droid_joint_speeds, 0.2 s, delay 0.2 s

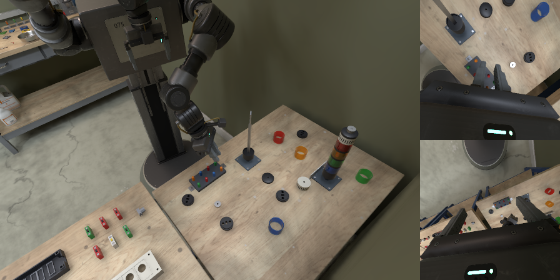R joints 133 5 -86 123 -69 39 -143, 317 -11 458, 0 0 -100, 0 100 0, 110. L joints 101 -10 -131 78 -68 4 49, 586 83 170, 24 30 -92, 78 -62 0, 19. Torso joints 787. Base. Camera 1101 -134 862, -63 24 -73, 44 90 -8

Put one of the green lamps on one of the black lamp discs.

[-0.04, 0.00, -0.01, 0.05, 0.02, -0.06, 0.04, 0.00, -0.30, 0.01, 0.14, 0.05, -0.02, -0.64, -0.53, 0.83, 0.020, 0.000, 0.000, 0.00]
